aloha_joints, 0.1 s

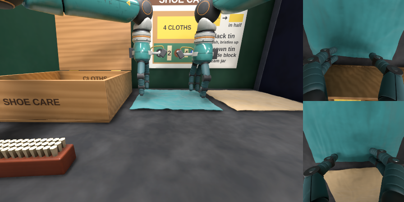R joints 126 57 -95 80 104 -78 51, 609 -164 35, 1 0 -100, 100 -4 1, 77, tips 0 -48 146, 12 46 147, -12 46 147. L joints 118 35 -72 64 -91 92 -127, 620 31 39, 1 0 -100, -100 2 -1, 78, tips 0 48 146, 12 -47 147, -12 -47 147. Torso joints 328. Base. Head 0 17. Camera 182 0 124, 96 0 -29, 0 -100 0
[2.052, 0.610, -1.253, 1.115, -1.595, 1.608, -2.214, 0.62, 0.000, 0.048, 0.146, 0.012, -0.047, 0.147, -0.012, -0.047, 0.147, 2.195, 0.994, -1.656, 1.401, 1.817, -1.363, 0.882, 0.61, 0.000, -0.048, 0.146, 0.012, 0.046, 0.147, -0.012, 0.046, 0.147, 0.328, 0.000, 0.000, 0.000, 0.000, 0.299]

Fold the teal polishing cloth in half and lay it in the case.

[2.050, 0.609, -1.254, 1.114, -1.596, 1.605, -2.213, 0.62, 0.000, 0.048, 0.146, 0.012, -0.047, 0.147, -0.012, -0.047, 0.147, 2.193, 0.997, -1.656, 1.402, 1.816, -1.361, 0.881, 0.61, 0.000, -0.048, 0.146, 0.012, 0.047, 0.147, -0.012, 0.047, 0.147, 0.328, 0.000, 0.000, 0.000, 0.002, 0.297]
